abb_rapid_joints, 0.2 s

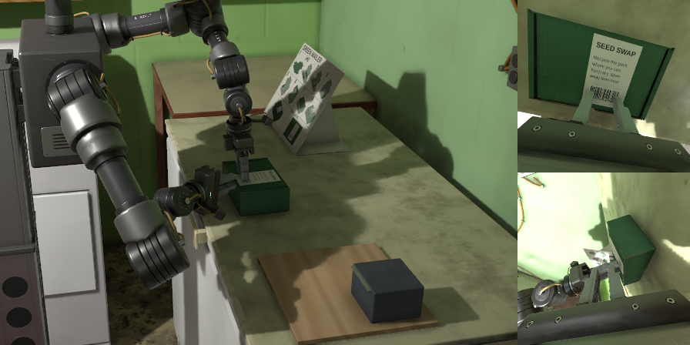R joints 26 49 -90 134 47 -22 -65, 438 -121 117, 80 59 -9, -11 0 -99, 16. L joints 104 -5 -119 94 -59 8 8, 499 -7 87, 8 0 -100, -1 -100 0, 36. Torso joints 838. Base. Camera 43 -1754 870, 25 88 -40, 96 -27 1
T_ROB_R: MoveAbsJ [26.1,48.8,-89.6,134.1,47.3,-22.5,-65.4], vmax, fine, tool0;
T_ROB_R: g_MoveTo 16.0;
T_ROB_L: MoveAbsJ [104.4,-5.1,-119.1,93.9,-59.5,7.8,8.0], vmax, fine, tool0;
T_ROB_L: g_MoveTo 36.0;
Set_torso [837.6];
Set_base [0.0,0.0,0.0];

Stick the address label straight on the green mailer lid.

T_ROB_R: MoveAbsJ [26.1,48.8,-89.6,134.0,47.3,-22.5,-65.2], vmax, fine, tool0;
T_ROB_L: MoveAbsJ [103.2,-5.4,-119.6,93.6,-59.2,7.0,8.0], vmax, fine, tool0;
Set_base [-0.1,0.0,0.0];
